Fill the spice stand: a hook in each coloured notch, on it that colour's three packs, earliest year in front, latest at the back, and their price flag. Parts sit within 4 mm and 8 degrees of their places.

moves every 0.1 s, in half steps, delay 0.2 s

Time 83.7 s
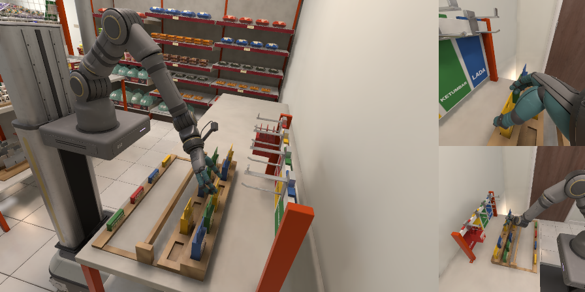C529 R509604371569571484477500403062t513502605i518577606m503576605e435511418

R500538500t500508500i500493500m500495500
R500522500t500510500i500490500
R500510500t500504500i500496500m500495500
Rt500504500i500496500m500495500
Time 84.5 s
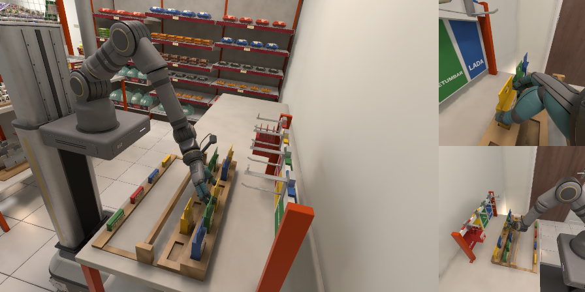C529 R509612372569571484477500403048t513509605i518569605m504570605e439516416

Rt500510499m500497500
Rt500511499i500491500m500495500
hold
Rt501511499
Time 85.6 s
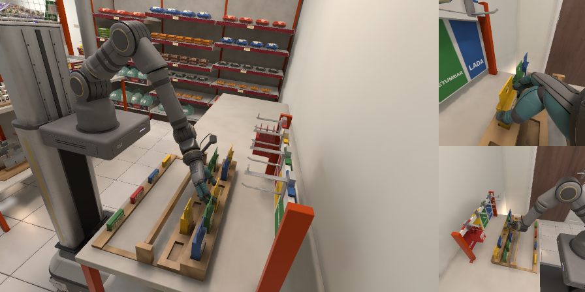C529 R509612372569571484477500403045t513510605i518568605m503569605e439516416

R501412498e455448514
R501384498e439438522
R505364504e429434529
R513358516
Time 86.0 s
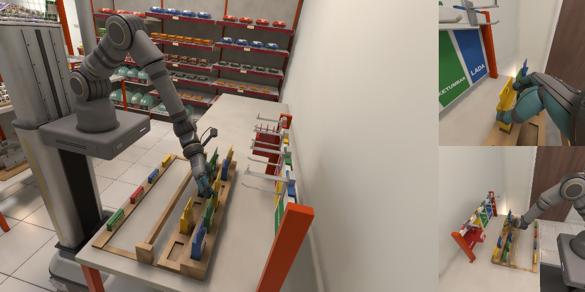C529 R509602372569571484477500403045t513510605i517568605m503569605e434510418

R535382547
R556416579
R573454602
R579478606
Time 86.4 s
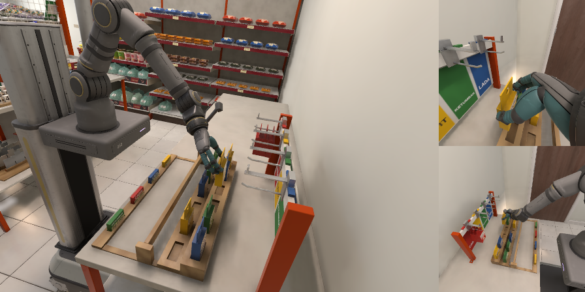C529 R513583377569570484477500403045t513510605i517568605m503569605e426502424

R575494581
R565498551
R545500523
R525500508500500500500
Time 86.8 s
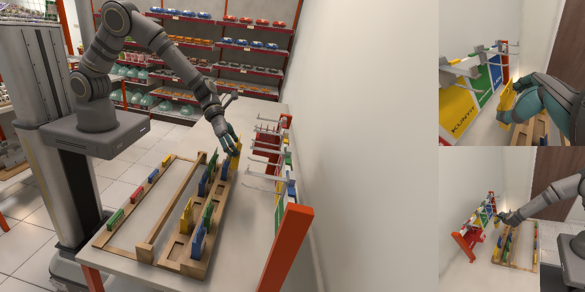C529 R525580390569571484477500403045t513510605i517568605m503568605e432506426

hold
hold
hold
hold
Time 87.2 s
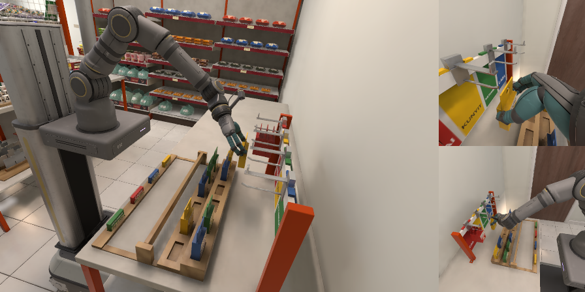C529 R528581391569571484477500403045t513510605i517568605m503568605e434507426

R515498495499500502500
R529498493501502503500
R541500489
R546504489
R541506489
R535508493
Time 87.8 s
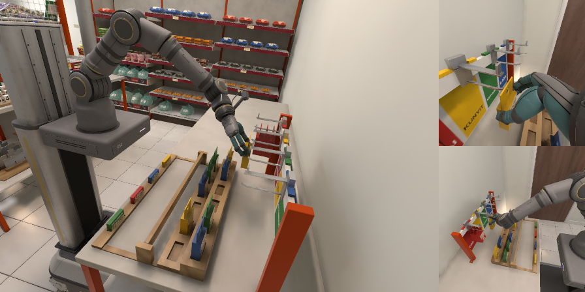C529 R532581390568572483476500403045t513510605i517568605m503568605e437511425

R524506495
R512502496
hold
hold
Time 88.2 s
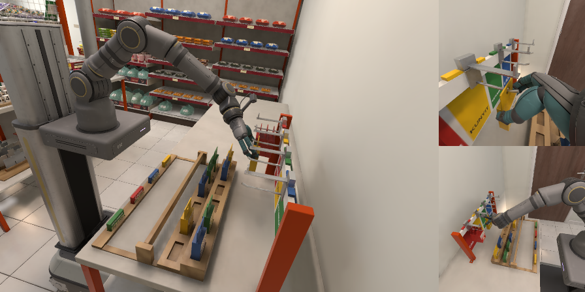C529 R537582389568572484476500403045t513510605i517568605m503568605e440514424

hold
R500500500t500506500i500496500m500498500
R500502500t500501500i500499500m500499500
Rt500499500i500501500m500501500
Rt500499500i500502500m500502500
Rt500498500i500503500m500503500
Rt500498500i500503500m500503500
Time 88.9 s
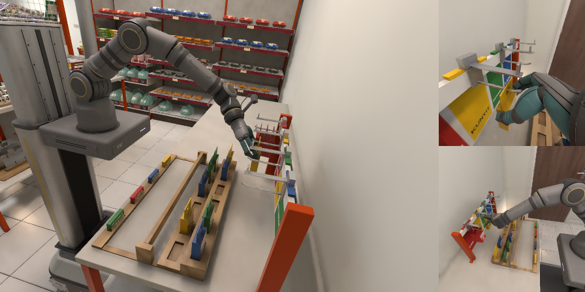C529 R538582389568572483476500403048t513509605i517569606m503569605e441514424

Rt500494500i500506500m500506500
hold
hold
hold
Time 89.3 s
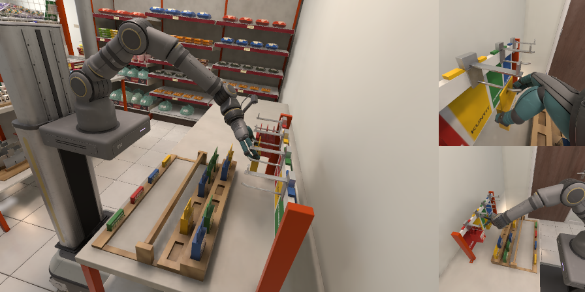C529 R538582389568572484476500403056t513505605i517574606m503574606e441514424

hold
R480492502
R457486510
R434486529
R425494551
